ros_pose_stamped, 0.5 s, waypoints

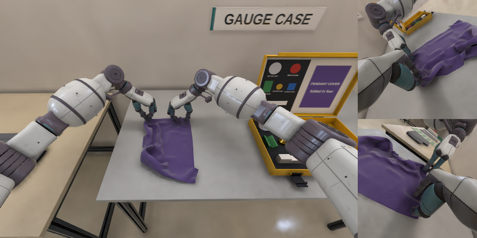R 793 -4 21, 0 2 -100, -4 100 2, 34, tips 21 23 153, 30 77 155, 5 79 155. L 780 164 47, -1 -2 -100, -3 100 -2, 0, tips 22 -52 152, 31 -68 155, 6 -62 152. Base. Head 0 45. Camera 210 0 592, 71 0 -70, 0 -100 0
right_pose: {position: {x: 0.7926, y: -0.0040, z: 0.0212}, orientation: {x: 0.018, y: -1.000, z: -0.008, w: 0.001}}
right_gripper: {position: 0.0345}
right_thumb: {thumb_x: 0.0210, thumb_y: 0.0230, thumb_z: 0.1535}
right_index: {index_x: 0.0302, index_y: 0.0771, index_z: 0.1552}
right_middle: {middle_x: 0.0054, middle_y: 0.0787, middle_z: 0.1550}
left_pose: {position: {x: 0.7798, y: 0.1637, z: 0.0474}, orientation: {x: 0.016, y: -1.000, z: 0.012, w: 0.003}}
left_gripper: {position: 0.0000}
left_thumb: {thumb_x: 0.0217, thumb_y: -0.0521, thumb_z: 0.1521}
left_index: {index_x: 0.0307, index_y: -0.0677, index_z: 0.1551}
left_middle: {middle_x: 0.0056, middle_y: -0.0618, middle_z: 0.1522}
base: {forward: 0.0000, left: 0.0000, turn_left: 0.000}
head: {pan: 0.000, tilt: 0.779}

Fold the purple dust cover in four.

right_pose: {position: {x: 0.7924, y: -0.0008, z: 0.0133}, orientation: {x: 0.019, y: -1.000, z: -0.016, w: 0.003}}
right_gripper: {position: 0.0108}
right_thumb: {thumb_x: 0.0210, thumb_y: 0.0252, thumb_z: 0.1534}
right_index: {index_x: 0.0302, index_y: 0.0632, index_z: 0.1548}
right_middle: {middle_x: 0.0054, middle_y: 0.0670, middle_z: 0.1544}
left_pose: {position: {x: 0.7809, y: 0.1637, z: 0.0465}, orientation: {x: 0.016, y: -1.000, z: 0.012, w: 0.004}}
left_thumb: {thumb_x: 0.0262, thumb_y: -0.0851, thumb_z: 0.1360}
left_index: {index_x: 0.0286, index_y: -0.0421, index_z: 0.1430}
left_middle: {middle_x: 0.0066, middle_y: -0.0541, middle_z: 0.1483}
